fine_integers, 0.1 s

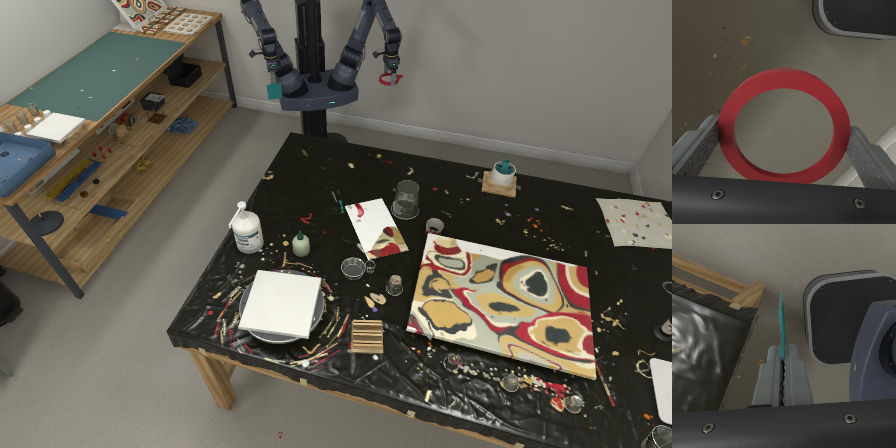R 330 -274 266, 0 0 -100, -100 3 0, 2. L 356 329 214, 0 1 -100, -100 0 0, 105. Base. Camera 2409 -418 1441, -66 15 -74, 22 97 -1
33004,-27423,26627,-21904,22491,-13,169,35610,32931,21387,-22221,22144,60,10497,0,0,0

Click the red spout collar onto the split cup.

33102,-27284,26633,-21926,22507,-27,0,35688,33060,21313,-22242,22161,43,9524,1877,5281,-258
